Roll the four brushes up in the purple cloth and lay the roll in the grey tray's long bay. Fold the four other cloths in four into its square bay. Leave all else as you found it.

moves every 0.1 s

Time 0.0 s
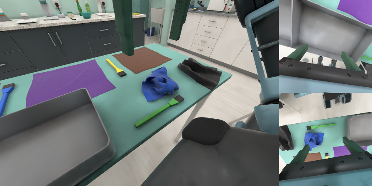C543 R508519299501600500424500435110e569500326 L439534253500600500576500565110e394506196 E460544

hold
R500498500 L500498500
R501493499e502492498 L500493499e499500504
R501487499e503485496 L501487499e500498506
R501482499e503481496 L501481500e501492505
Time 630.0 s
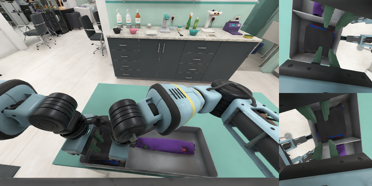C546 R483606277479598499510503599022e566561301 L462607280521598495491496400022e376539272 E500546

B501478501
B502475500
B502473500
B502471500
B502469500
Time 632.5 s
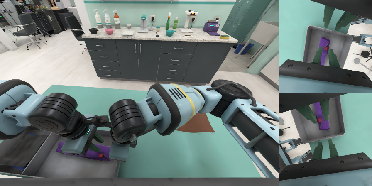C546 R482606277479598499510503599022e566561301 L462607280521598495491496400022e375539272 E500546

B502471500
B502474500
B501476501
B501478500
B501480500
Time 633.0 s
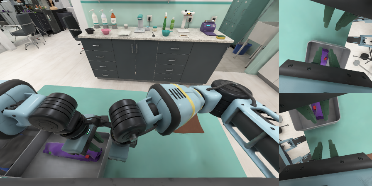C546 R482606277479598499510503599022e566561301 L462607280521598495491496400022e375539272 E500546

B501483500
B501486501
B501488500
B501491500
B500494500
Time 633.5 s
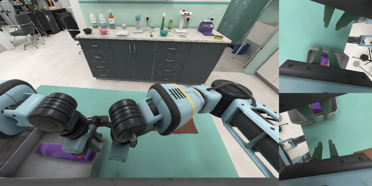C546 R482606277479598499510503599022e566561301 L462607280521598495491496400022e375539272 E500546

B500497500
hold
hold
hold
hold
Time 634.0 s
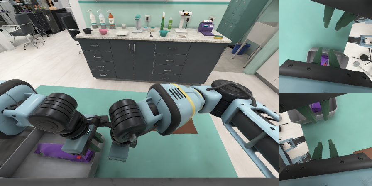C546 R483606277479598499510503599022e566561301 L462607280521598495491496400022e375539272 E500546

R510500505500500499500 L505500505500500501500
R520500511500499497503 L511500512501500503503
R531501518500499496500 L517501519501499504500
R537501521501499495504 L521501523501499505500
R540502523501499495500 L522502525501499505500
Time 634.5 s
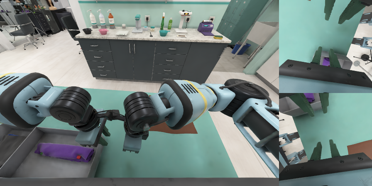C546 R494607283484599499508502600027e577560300 L468607287516599496492497400025e384538281 E500546

R540502523500499495500 L522502525502500505504
R540503523500500495500 L521502524502500505500
R540503524501499495504 L521502524502499504500e530495517
R540503524501499495500 L521503524501499504500e532497516
R539503523500500496500 L522504525501500504500e532500515
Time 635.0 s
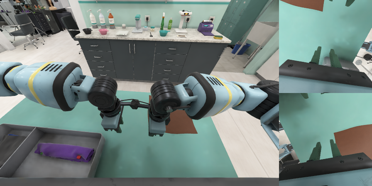C546 R516608296493600500507501600031e596557296 L480608300507600498494499400029e401536292 E500546

R539505523500500496500 L522505525501500503500e531502513
R539505524501499496500 L522504525501499503503e529501511
R539505525 L521505524501499503500e528501509
R538505524500500498500 L521505524501500502500
R538506524500500498500 L522506524501500501500
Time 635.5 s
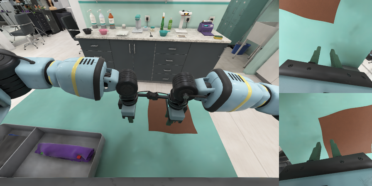C546 R537611309498600500506500600031e611556288 L491611314501600499494499400032e418538298 E500546

R538507524500499498503 L522508524501500501500
R538507525 L522506524
R537508524 L522507524
R536511524 L521511524
R535513524 L520514523
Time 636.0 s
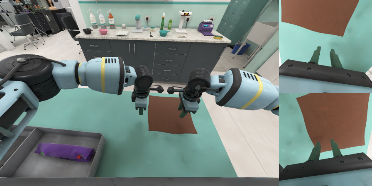C546 R557616322500600500505500600034e620556280 L503616327500600500494500400032e432543301 E500546

R534517524 L520517522
R533519523 L520519522
R530518521e504503496 L517519520
R525516518e502501499 L514516517e524511498
R518512514501500499500 L511512512e518507497
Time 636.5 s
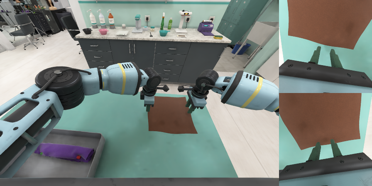C546 R573624334499600499505501600034e623558277 L512625337500600499494499400032e447551300 E500546

R513508509 L508508509
R506504505 L504505504
L501502501
hold
hold
hold
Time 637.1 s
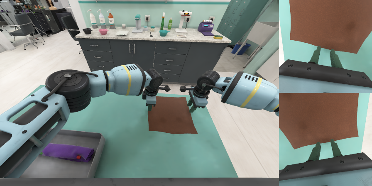C546 R577627336500600500505500600034e623559277 L514627340500600500494500400032e451553300 E500546

R501506499500501500500 L502506501
R501513499 L503512501
R501516499500502501500 L503515501500501500500
R501513499 L503513501
R501508499500501500500 L502508501500501500500
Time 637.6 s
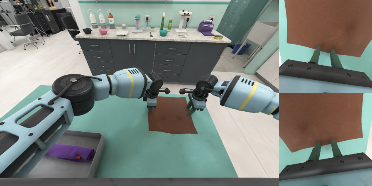C546 R577632336499600500508500600034e623561276 L516633340500600500493500400032e454556299 E500546

hold
L500500500
R500500500
hold
R500502500 L500501500
R500503500 L500503500
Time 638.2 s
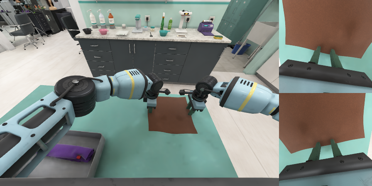C546 R577633336500600500508500600034e623561277 L516634340500600500493500400032e454557299 E500546

R500504500 L500504500
R500503500 L500504500
R500504500500500500497 L500504500
R500504500500500500496
L500504500
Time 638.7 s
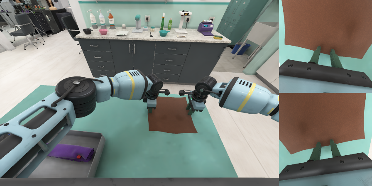C546 R577634336500600500508500600030e623562277 L516634341500600500493500400032e455558299 E500546

R500504500500500500503
hold
hold
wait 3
R500504500499500500500
R500504500499500500496 L500504500499500500497
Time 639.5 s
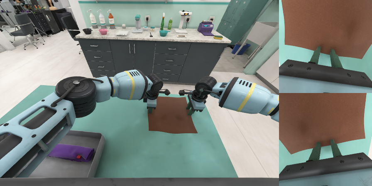C546 R577634336500600500508500600033e622562277 L516634341500600500493500400032e455558299 E500546

hold
R500503500 L500504500500500500497
hold
R501503500500500500496 L500503500499500500497
R501504500
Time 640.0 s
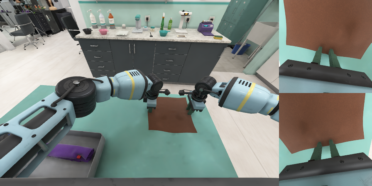C546 R577634336500600499508501600025e622562277 L516634341500600500493500400023e455558299 E500546

R501504500500500500497 L500504499
hold
R501503500500500500497 L500504500500500500496
R501504500
hold
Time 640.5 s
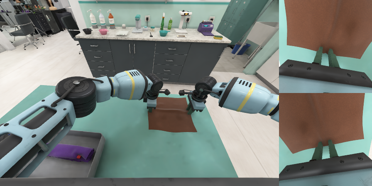C546 R577634336500600499508501600020e622562277 L516634341500600500493500400020e455558299 E500546

hold
R501504500500500500496 L500504499499500500496
hold
R501504501500500500497 L500504500499500500497
hold
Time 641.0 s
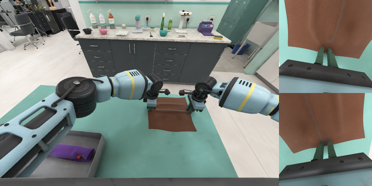C546 R577634336500600499508501600014e622562277 L516634341500600500493500400013e455558299 E500546

R501504500499500500497 L500504499500500500497
hold
hold
hold
R501504500500500500497 L500504500499500500497
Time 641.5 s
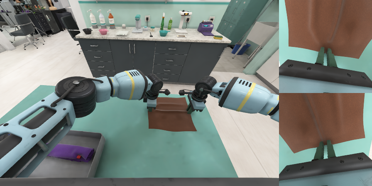C546 R577634336499600499508501600008e622562277 L516634341500600500493500400005e454558299 E500546

R501503500500500500497
R501504500500500500497 L499504500500500500497
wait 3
L499505500
L499505500499500500504
L499504500
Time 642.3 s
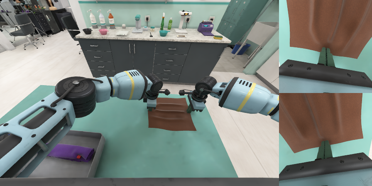C546 R577634336499600499508501600000e622562277 L516634341501600500493500400002e454558299 E500546

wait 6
L499505500
hold
L499504500
hold
hold
hold
hold
L499505500
hold
L499504500
hold
hold
hold
hold
L499505500
hold
L499504500
hold
R501505500
R501504500
hold
L499505500
hold
L499504500
hold
hold
hold
L499505500
hold
L499504500
hold
hold
hold
L499505500
hold
L499504500
hold
R501505500
hold
hold
R501500500500500499508
R501496500500500499526
R501494501500500500500
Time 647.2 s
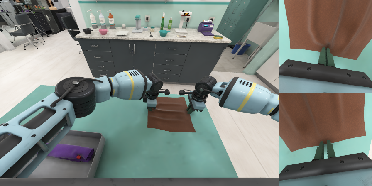C546 R577633336500600499508501600018e622562277 L516634340501600500493500400002e454558299 E500546

R500495501500500501526
R500497500
hold
hold
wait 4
R499501501
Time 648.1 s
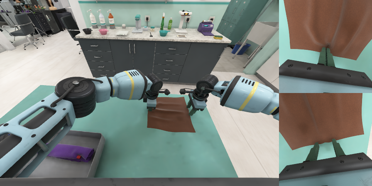C546 R577632336499600499508501600044e623561277 L516634341501600500493500400002e454558299 E500546

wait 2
R500501500
hold
R499501501
R496503502
R493505503
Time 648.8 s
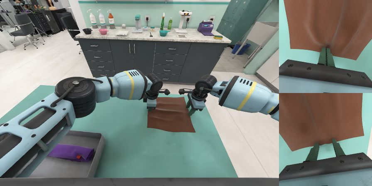C546 R576633336499600499508501600044e622561277 L516634341501600500493500400002e454558299 E500546

R495504502
hold
hold
R500501501
R500502501
R500504500
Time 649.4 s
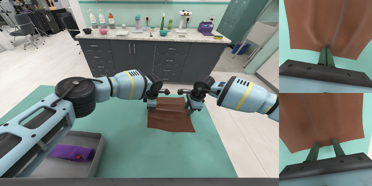C546 R575634337499600499508501600044e621562278 L516634341501600500493500400002e454558299 E500546

R500504500
R500504500
R500505500
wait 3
R500504500499500500500
R500504500499500500495
